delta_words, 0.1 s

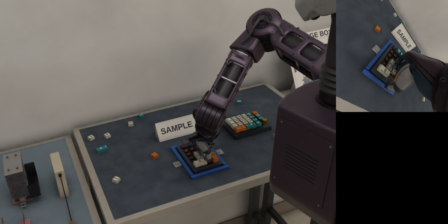R 74 719 916, 21 98 -7, -34 14 93, 11, tips 14 23 91, 14 58 94, 6 36 62, -8 34 56, -18 33 50. Base. Camera 758, -2 52 85, 100 4 0

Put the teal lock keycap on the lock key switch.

R up 1 tipaway 0 close 1t500500500i500498498m500500500r500500500l501499501 B500500500
